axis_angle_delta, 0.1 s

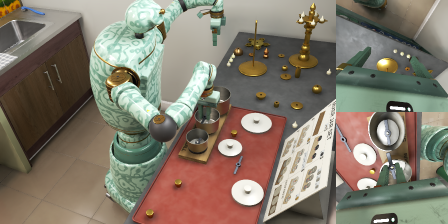R 421 -184 135, -1 -1 -100, -99 15 1, 19. L 385 384 187, 0 0 -100, 0 100 0, 110. Base. Camera 628 -1250 1061, -25 73 -63, 96 25 -9

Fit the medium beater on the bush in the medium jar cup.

right position: 0.1 3.5 -0.5; rotation: 0.19 -0.38 0.91 1.1; gripper: 0.0
left rotation: -1.00 -0.06 -0.04 0.1
base: 0.0 0.0 0.0
